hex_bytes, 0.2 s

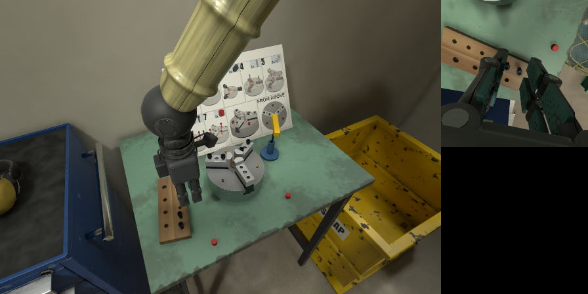R -92 445 296, -1 100 1, 34 2 -94, 28. Camera 582, -3 71 70, 100 4 0

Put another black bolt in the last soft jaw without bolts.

6918CA9167E580F419BFE
